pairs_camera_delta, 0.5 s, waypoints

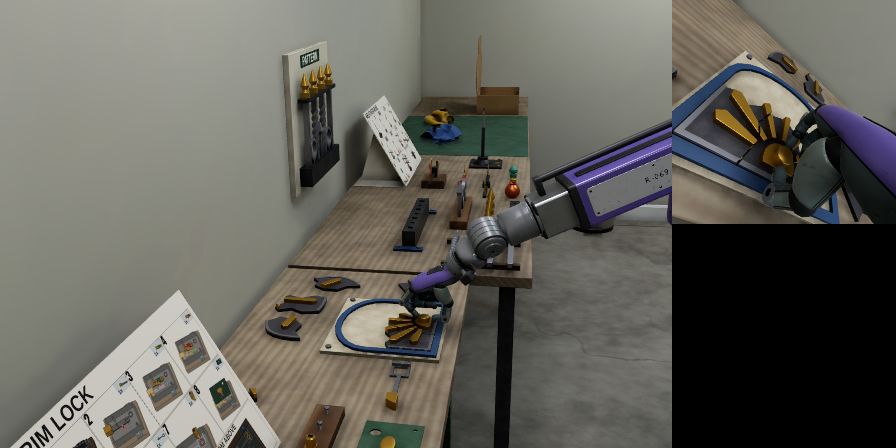R 189 204 1548, 0 93 37, -93 -13 34, 10, tips 18 27 105, 18 69 106, 7 35 82, -8 30 73, -18 31 66. Base. Camera 716, -4 -95 -32

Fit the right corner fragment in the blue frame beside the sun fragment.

position x=+0 y=-13 z=-4 thumb thumb_x=+0 thumb_y=+0 thumb_z=+0 index index_x=+0 index_y=+0 index_z=+0 middle middle_x=-1 middle_y=+1 middle_z=+4 ring ring_x=+0 ring_y=+0 ring_z=+4 little little_x=+1 little_y=+1 little_z=+2 | base forward=+0 left=+0 turn_left=+0.0
